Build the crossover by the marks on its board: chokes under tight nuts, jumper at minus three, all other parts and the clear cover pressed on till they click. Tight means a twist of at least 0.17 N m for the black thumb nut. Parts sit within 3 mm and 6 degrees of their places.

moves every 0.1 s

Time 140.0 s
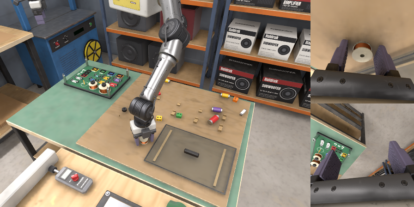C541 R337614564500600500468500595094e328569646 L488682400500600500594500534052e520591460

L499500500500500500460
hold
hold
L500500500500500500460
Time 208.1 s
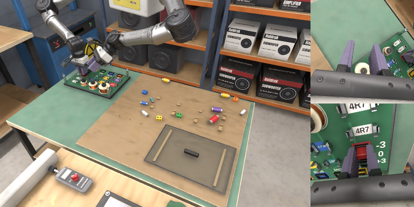C541 R393677524500600500409500542019e341602581 L422638475427561469461500592032e526581459

R496500497
R497499497
R498499497
R499499498
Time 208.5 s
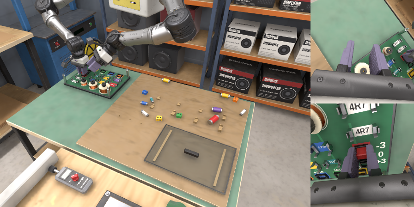C541 R393677524500600501409500542019e341602581 L422638475427561469461500592032e526581459

R500499499
R500501500
R500502500
hold
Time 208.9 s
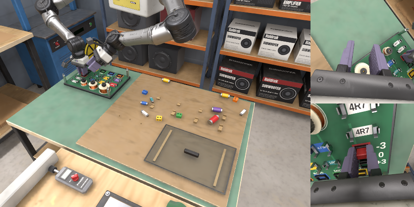C541 R393678524499600500409499542019e342603581 L422638475427561469461500592032e526581459

hold
hold
R500504500
R500508500
R500511500
